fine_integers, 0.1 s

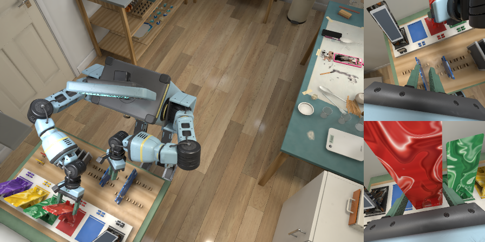R 670 -72 146, 73 -3 -69, -4 -100 0, 81. L 466 73 218, 51 -10 -86, -55 -80 -23, 24. Base. Camera 726 548 1417, -47 -21 -86, -38 92 -1
67001,-7181,14649,28701,-560,12384,8061,46552,7318,21848,-27975,9541,-8182,2405,0,0,0

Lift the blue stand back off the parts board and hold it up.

67832,-7347,14039,28489,-904,12488,7111,45011,8094,20509,-28986,7984,-6615,2405,0,3,0
